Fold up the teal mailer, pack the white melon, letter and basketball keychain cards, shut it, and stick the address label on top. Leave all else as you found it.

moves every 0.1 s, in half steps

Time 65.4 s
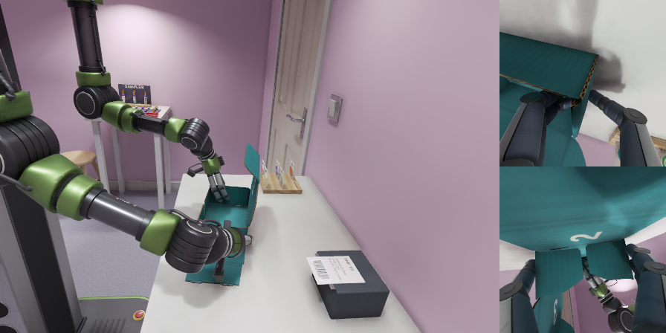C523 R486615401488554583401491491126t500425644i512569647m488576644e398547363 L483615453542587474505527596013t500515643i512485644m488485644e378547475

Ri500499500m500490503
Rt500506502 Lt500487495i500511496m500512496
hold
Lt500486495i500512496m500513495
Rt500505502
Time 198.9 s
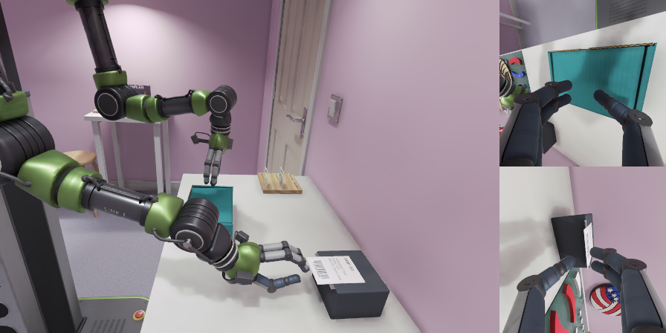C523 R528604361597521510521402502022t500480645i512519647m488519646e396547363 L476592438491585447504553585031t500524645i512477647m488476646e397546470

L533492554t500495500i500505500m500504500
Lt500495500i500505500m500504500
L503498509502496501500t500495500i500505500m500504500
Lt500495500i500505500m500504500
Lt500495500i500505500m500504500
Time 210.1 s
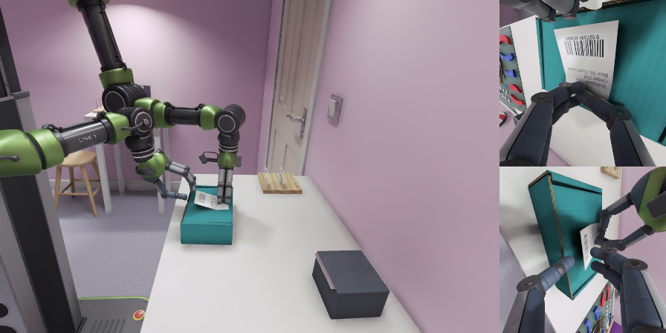C523 R457597426578563504563422504023t500479645i512519646m488519646e382546349 L485604430498584446497554584000t500498642i512494646m488492645e404544467

hold
R488500498
hold
hold
hold
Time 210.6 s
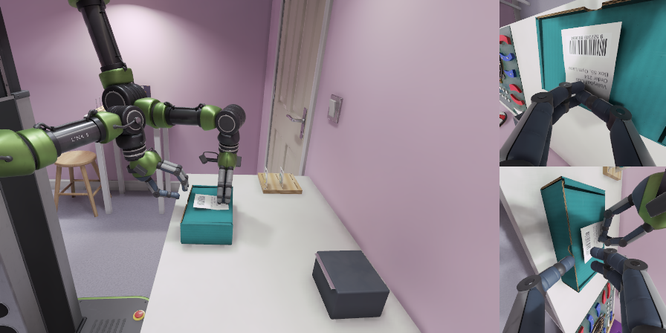C523 R453596426578563504563422504023t500479645i512519646m488519646e382545347 L485604429498584446497554584000t500498642i512494646m488492645e404544467

hold
hold
R504500499
hold
hold
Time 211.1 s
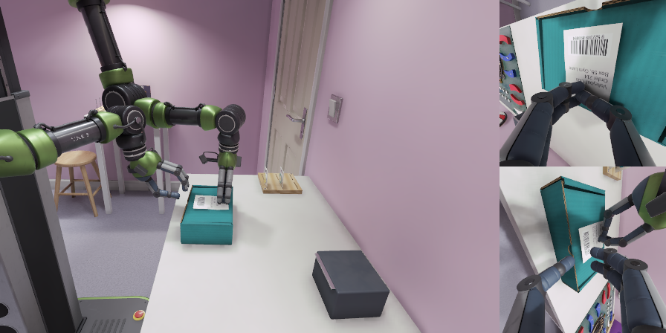C523 R453596426578563504563422504023t500479645i512519646m488519646e382545347 L485604429498584446497554584000t500498642i512494646m488492645e404544467

R504502501
hold
hold
hold
R498492468499498502500t500497500i500503500m500504500 L495492494
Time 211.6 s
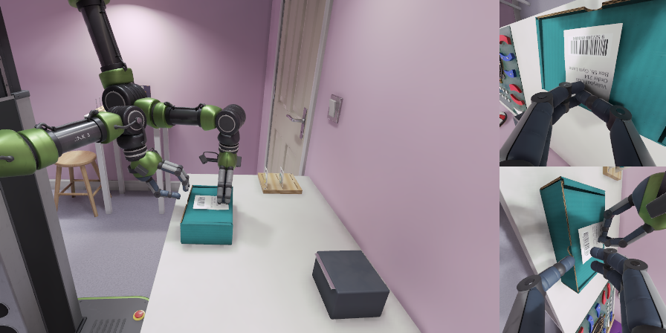C523 R453596426578563505563422504023t500479645i512519646m488519646e382545348 L485604429498584446497554584000t500499642i512494646m488492646e404544467

R496482434499494504500t500495500i500505500m500505500 L490468493
R494476406498492506500t500494500i500506500m500506500 L464464489
R495472396500490506500t500496500 L441472488m500504498
R500472393498490506500t500495500i500505500m500505500 L440498492t500497499i500506498m500504498
R510472394498490506500i500504500m500505500 L459522498t500496498m500505498
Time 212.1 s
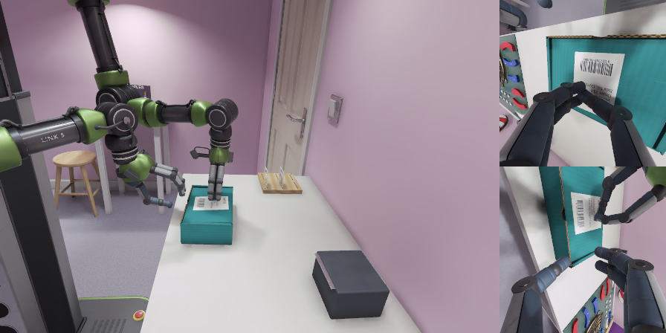C523 R453592408574566509566425508037t500472645i512526646m488526647e371541338 L477600428497585447496553585000t500501644i512496646m488494646e398545468

R527474395498490506500t500494500i500506500m500506500 L483536501i500507497
R542476394498490506500t500496500 L496542501t500495498i500507497m500505498
R555476391499490504500t500494500i500506500m500506500 L500532500t500495497i500508496m500506497
R562476389499490504500t500496500m500504500 L500518500t500500501i500505498m500503499
R571478388498492506500t500494500i500506500m500506500 L500492500
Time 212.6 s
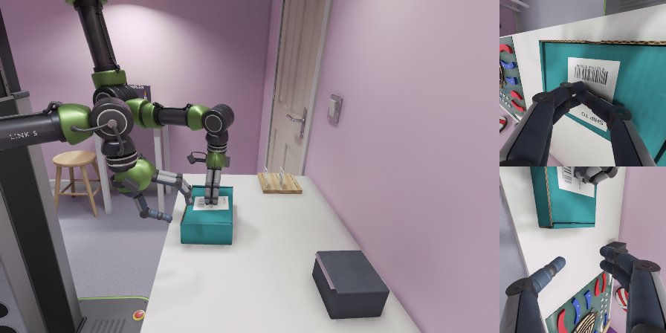C523 R461587386571569514568428513052t500465645i512533646m488533647e355538347 L476604428497584446496554584000t500499643i512495646m488493645e396545469

R574478391498492506500 L494468500t500501501
R557484419 L468464496
R531490453m500502500 L444472493i500505498m500503499
L441500494t500498499m500503499
L459522498t500497499i500505498m500504499
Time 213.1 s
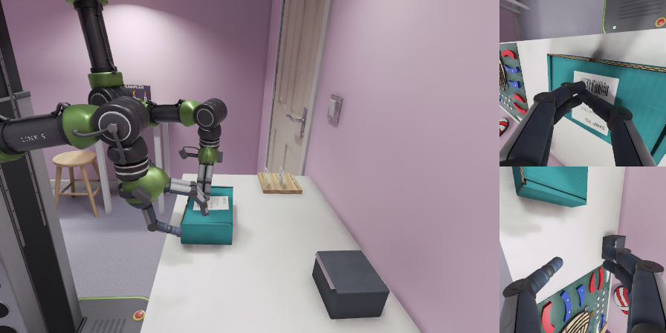C523 R470585374569571516569429515059t500462645i512537646m488537647e358541362 L470600427497585447496553585000t500501644i512496647m488494646e391546470

L481536500t500496498i500506497m500504498
L494542500m500504498
L500534500t500498499i500504498m500503499
Li500505498m500503499
hold
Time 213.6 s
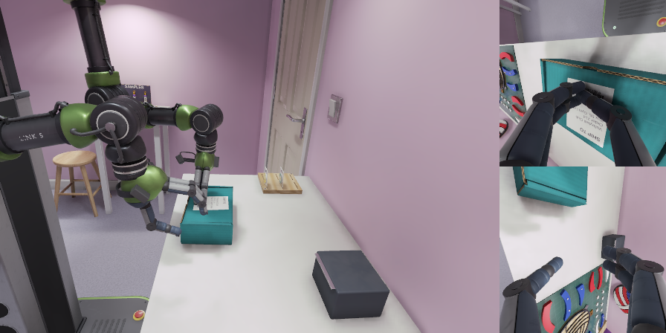C523 R470584374569571516569429516059t500462645i512537646m488537647e358541362 L468604427497584446496554584000t500499642i512495647m488493646e389546471

hold
hold
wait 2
L501494498
L499470502
L497454522503502499500t500504502i500504499m500502500
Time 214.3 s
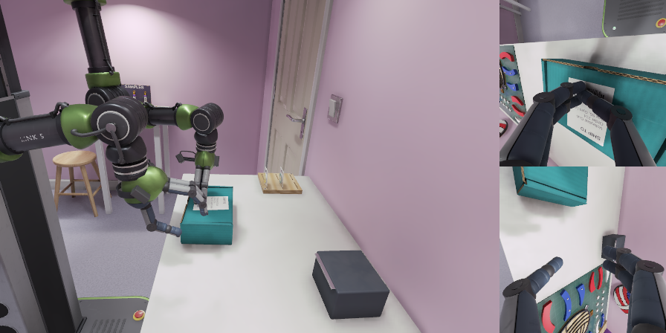C523 R470585374569571516569429516059t500462645i512537646m488537647e358541361 L468602427497584447496553585000t500501644i512496647m488494646e389547471

L495444549504504495500t500506501i500499499m500499500
L491448570503506490500t500513502i500491500m500493501
L489452581503506490500t500508502i500495500m500497501
L490456585503508490500t500512501i500489500m500491500
L492460586505508491500t500504500i500496500m500497500
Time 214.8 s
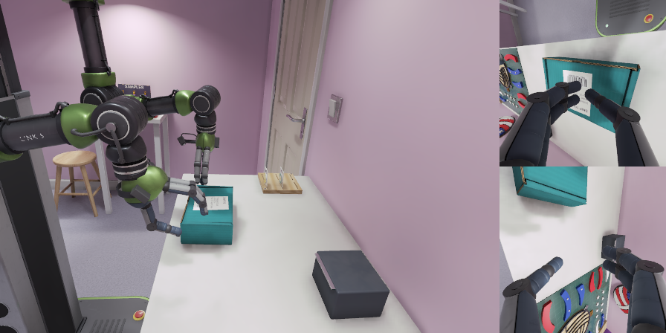C523 R470584374569571516569429516059t500462645i512537646m488537647e358541361 L467592441500585448503552585009t500513646i512488646m488487646e384547473

L494464586505508491500t500509500i500491500m500492500
L496468587505506489500t500504500i500496500m500496500
L497472591504506489500t500508500i500492500m500492500
L496476593504506489500t500503500i500496500m500496500
L497480596503508490500t500507500i500493500m500493500
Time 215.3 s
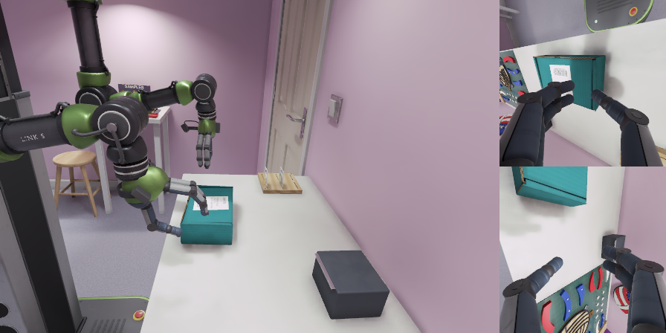C523 R470584374569571516569429516059t500462645i512537646m488537647e358541362 L467587459503587450510550586025t500522646i512479646m488479647e379547474

L499482596505508491500t500504500i500496500m500496500
L499486598505506491500t500507500i500493500m500493500
L500488592505506491500
L499490569t500503500
L498494539502502494500
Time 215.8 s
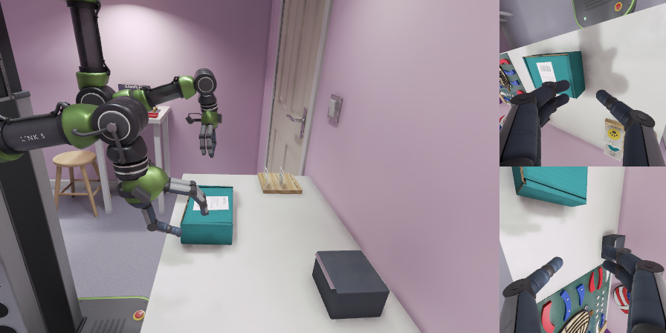C523 R470584374569571516569429516059t500462645i512537646m488537647e358541362 L468584477506587452516547587040t500529646i512472646m488472647e379547474

hold
hold
hold
hold
hold
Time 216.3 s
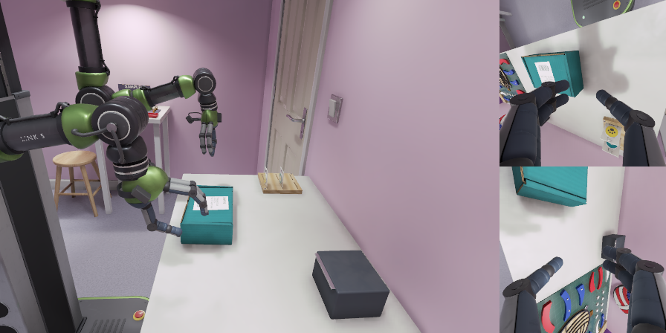C523 R470584374569571516569429516059t500462645i512537646m488537647e358541361 L468584478507587452517547587040t500529646i512472646m488472647e378547474

hold
hold
hold
hold
hold
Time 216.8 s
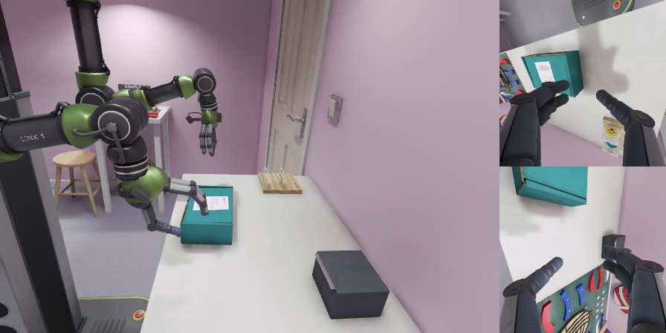C523 R470584374569571516569429516059t500462645i512537646m488537647e358541361 L468584478507587452517547587040t500529646i512472646m488472647e378547474

done
